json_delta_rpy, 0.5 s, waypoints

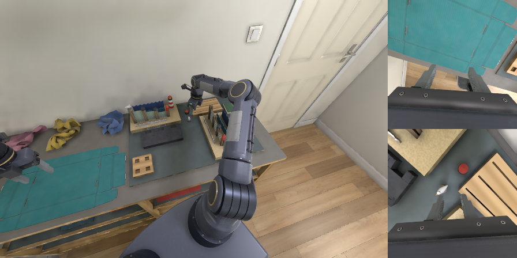R 591 -444 87, 13 9 -99, 48 -88 -2, 36. L 544 299 217, 0 0 -100, -10 -99 0, 67. Base. Head -36 51. Camera 35 -46 747, 51 -37 -78, -59 -81 0

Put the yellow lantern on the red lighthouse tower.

{"right": {"position": {"x": 69.1, "y": 0.5, "z": -28.2}, "rotation": {"roll": 0.2, "pitch": -2.8, "yaw": 8.7}}, "left": {"position": {"x": 0.3, "y": -0.1, "z": -0.3}}, "base": {"forward": -0.1, "left": -0.2, "turn_left": 0.0}}
